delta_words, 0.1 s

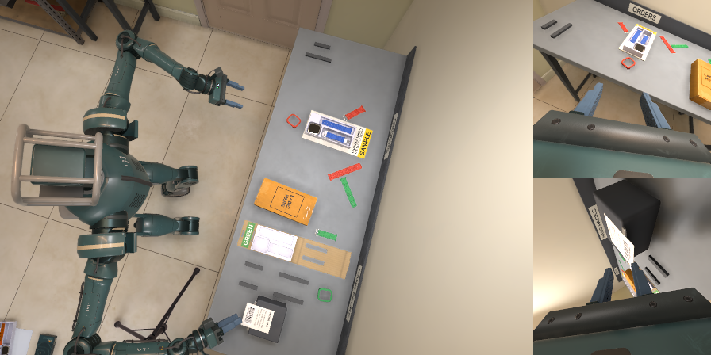R -106 1129 -305, 86 37 36, -41 91 3, 32. L -104 1092 525, 82 57 -6, -7 -1 -100, 66. Base. Camera 1243, 0 98 18, 100 0 0

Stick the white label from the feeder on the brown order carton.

R left 8 down 8 near 17 tipaway 3 cw 3 L right 0 B500500500
